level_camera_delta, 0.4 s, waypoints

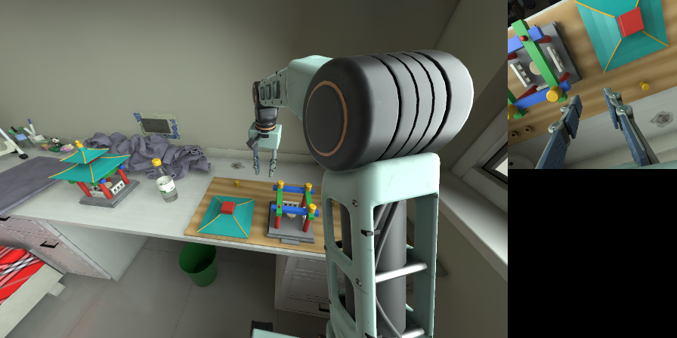R 40 388 517, 2 100 10, -96 0 27, 40. Base. Camera 589, 0 60 80, 100 0 0

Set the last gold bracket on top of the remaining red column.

R415582587508491498499 B500500500
